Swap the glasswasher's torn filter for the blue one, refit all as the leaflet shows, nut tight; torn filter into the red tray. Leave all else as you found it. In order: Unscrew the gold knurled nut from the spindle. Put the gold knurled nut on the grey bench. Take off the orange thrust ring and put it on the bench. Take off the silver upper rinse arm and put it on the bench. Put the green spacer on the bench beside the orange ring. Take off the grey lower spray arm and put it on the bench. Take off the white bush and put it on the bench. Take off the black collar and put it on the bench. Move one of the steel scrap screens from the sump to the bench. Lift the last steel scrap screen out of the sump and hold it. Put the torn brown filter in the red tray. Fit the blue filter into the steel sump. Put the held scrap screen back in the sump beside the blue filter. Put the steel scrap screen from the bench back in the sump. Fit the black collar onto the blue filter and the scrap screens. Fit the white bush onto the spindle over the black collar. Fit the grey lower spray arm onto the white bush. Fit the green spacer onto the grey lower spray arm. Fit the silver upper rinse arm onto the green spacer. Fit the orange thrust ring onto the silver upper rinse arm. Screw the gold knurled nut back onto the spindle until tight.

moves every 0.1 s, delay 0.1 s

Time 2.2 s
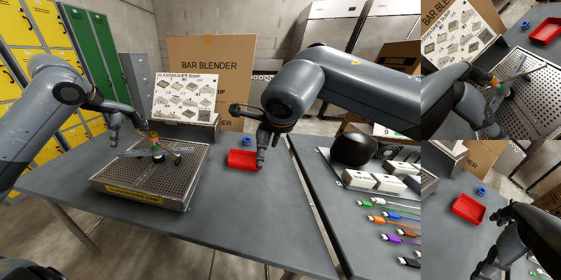C532 R540564334500600499538501593096t517487622i529606624m506607625r482607621e604534264 L433559354501600500462500407096t517513622i529394623m506393625r482393621e383571278 E522531

hold
E490507
E465522
E437539
E421549
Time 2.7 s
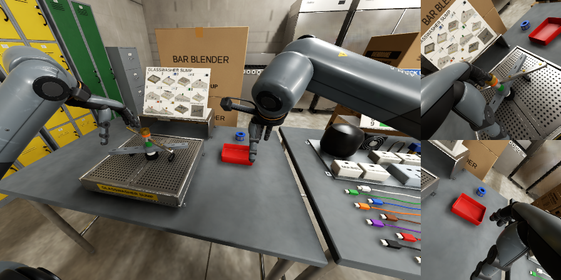C535 R531563337500600499530501595096t517487622i529606624m506607625r482607621e601533273 L423558348501600500470500405096t517513622i529394623m506393625r482393621e380570269 E517534

E427546
E452530
hold
hold
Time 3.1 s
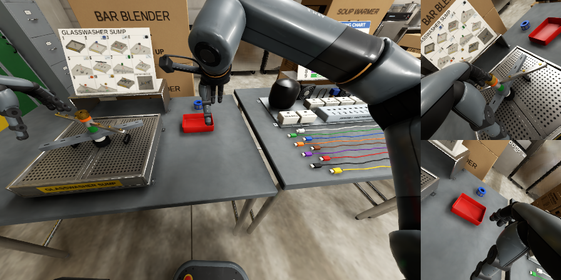C545 R499559342500600499502501600096t517487622i529606624m506607625r482607621e584529301 L392554323501600500498500400096t517513622i529394623m506393625r482393621e373566235 E501544

hold
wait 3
R500499500 L500499500
R500495500e500495500 L500494500e500495500
R500487500e500487500 L500487500e500487500
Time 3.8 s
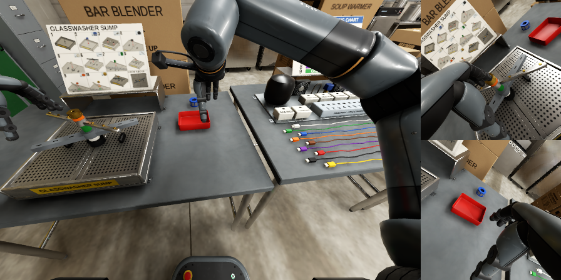C545 R497559343500600499501501600096t517487622i529606624m506607625r482607621e583529302 L390554322501600500500500400096t517513622i529394623m506393625r482393621e373566233 E500545

R500479499e500480500 L500480499e500480500
R500474499e500477500 L500475499e500476501
R500473500e499476500 L500473500e500475502
R501476500e500477500 L500476500e500477501
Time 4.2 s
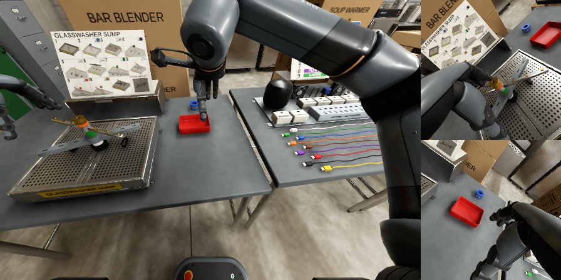C545 R497558342500600499501501600096t517487622i529606624m506607625r482607621e583528302 L390553322501600500499500400096t517513622i529394623m506393625r482393621e373565233 E500545

R501479500e501478500 L500479500e500478500
R500482500e501479500 L500481500e500480499
R500487500e501483500 L500487500e501485498
L500495500e500493497
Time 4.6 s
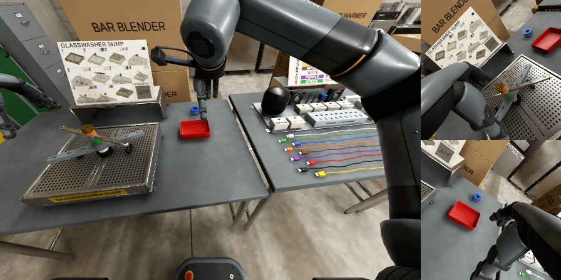C545 R497558342500600499501501600096t517487622i529606624m506607625r482607621e583528302 L390553322501600500500500400096t517513622i529394623m506393625r482393621e373565233 E500545

Le500499499
hold
hold
hold
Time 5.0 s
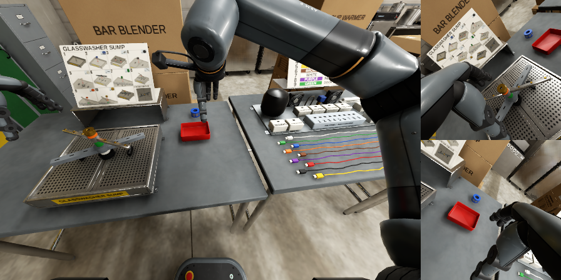C545 R497559343500600499501501600096t517487622i529606623m506607625r482607621e583529302 L390554322501600500500500400096t517513622i529394623m506393625r482393621e373566233 E500545

B500500501
B499500506
B496500514
B493500525
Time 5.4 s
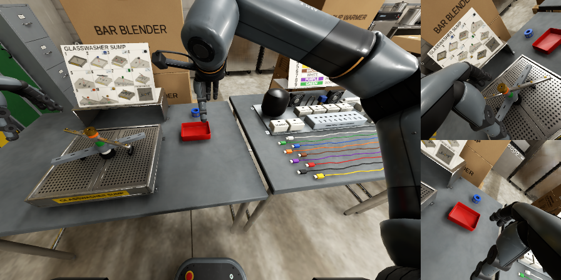C546 R497559342500600499501501600096t517487622i529606623m506607625r482607621e583529302 L390554322501600500500500400096t517513622i529394623m506393625r482393621e373566233 E500545

L499499497 B491500535
R498499498 B489500544
R498499499 B487499551
L499500499 B485499557
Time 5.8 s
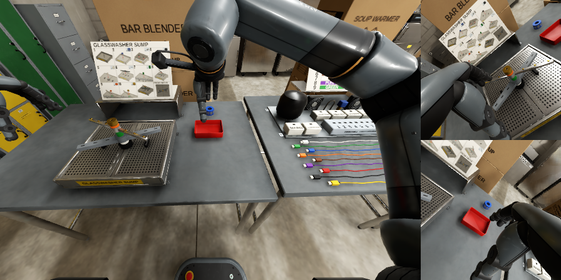C545 R497559343500600499501501600096t517487622i529606623m506607625r482607621e584529301 L390554321501600500500500400096t517513622i529394623m506393625r482393621e373566236 E500545

B484499563
B482499568
B481499574
B480498577
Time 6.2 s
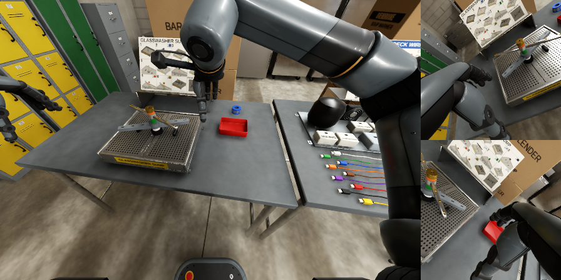C545 R497559342500600499501501600096t517487622i529606623m506607625r482607621e585529301 L390554321501600500500500400096t517513622i529394623m506393625r482393621e373566237 E500545

B479498580
R499500499 L500499499 B479498580
B479498579
B480498577
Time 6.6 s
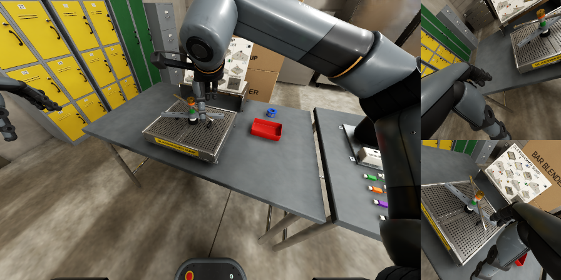C545 R497559342500600499501501600096t517487622i529606624m506607625r482607621e585529301 L390554321501600500500500400096t517513622i529394623m506393625r482393621e374566238 E500545

B480498574
B481498571
B483498567
R502499500 L501500500 B484499561
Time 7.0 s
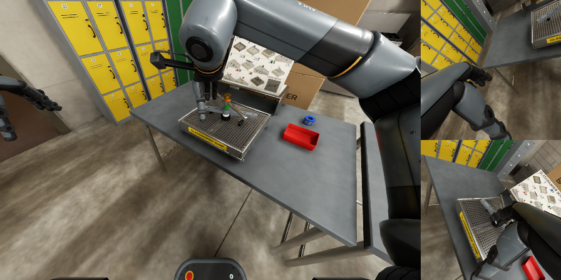C545 R497559342500600499501501600096t517487622i529606623m506607625r482607621e585529301 L390554321501600500500500400096t517513622i529394623m506393625r482393621e373566237 E500545

R502500501 B485499553
B488499546
B490499540
L501500502 B492499531
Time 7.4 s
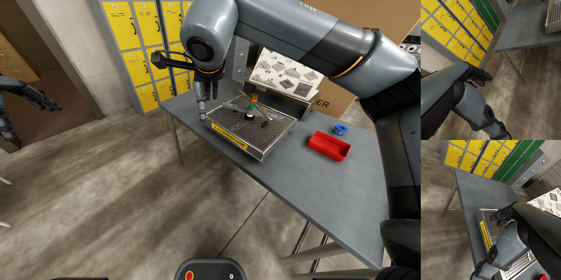C545 R497559343500600499501501600096t517487622i529606623m506607625r482607621e584529302 L390554321501600500500500400096t517513622i529394623m506393625r482393621e373566235 E500545

R501500501 B494499522
L502499501 B497499512
R502500500 B501499506
B508499509
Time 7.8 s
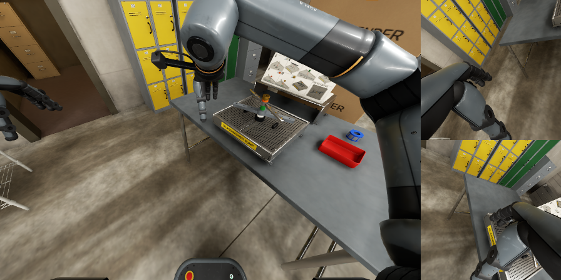C545 R497559343500600499501501600096t517487622i529606624m506607625r482607621e583529303 L390554322501600500500500400096t517513622i529394623m506393625r482393621e373566233 E500545

R501501502 L501501502 B517500520
L499502503 B526500534
B535501547
R497501502 L497501501 B543502557
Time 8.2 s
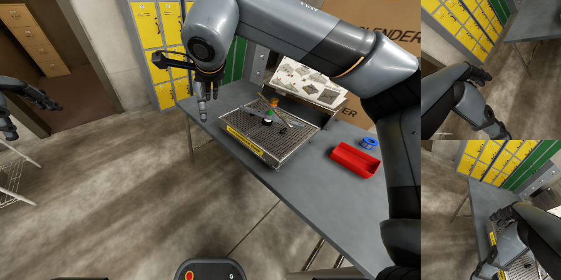C545 R497559343500600499501501600096t517487622i529606624m506607625r482607621e584529299 L390554322500600500500500400096t517513622i529394623m506393625r482393621e373566233 E500545

B551503565
B557504570
B561505575
L499501501 B565506579
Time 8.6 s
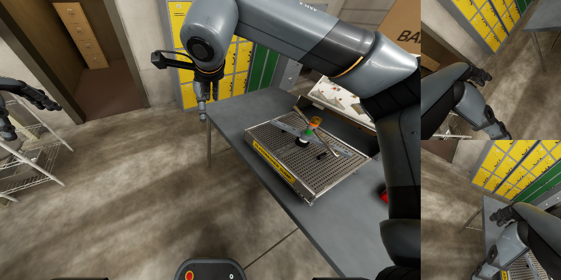C545 R497559343500600499501501600096t517487622i529606624m506607625r482607621e584529297 L390554321501600500500500400096t517513622i529394623m506393625r482393621e373566233 E500545

R498500500 B567506580
B568506579
B567506577
B565506574
